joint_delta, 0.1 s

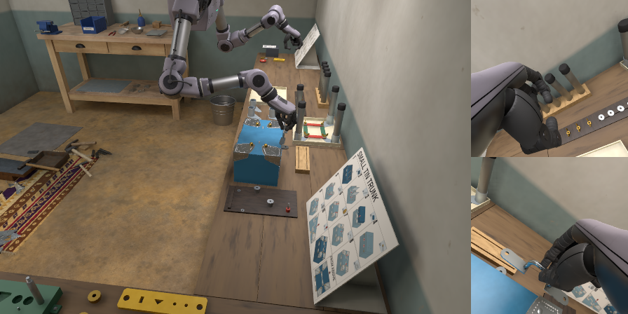R joints -15 36 118 21 -59 20, 430 -404 1027, 6 -1 -100, 100 -2 6, 3, tips 16 38 125, 21 57 125, 5 55 125, -12 43 56, -28 41 51. L joints 1 26 127 17 -86 20, 462 358 1123, 5 0 -100, -99 -9 -5, 11, tips 16 -28 108, 22 -65 110, 5 -43 74, -11 -40 66, -27 -38 59. Torso joints 637. Base. Camera 386 -1548 1623, -11 83 -55, 99 13 0

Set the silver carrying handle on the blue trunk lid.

R431475594437464551497t502516494i500493497m500492496r500500500l500500500 L500500500498500499501t500500500i500499500m500500499r500500500l500500500 B500500500
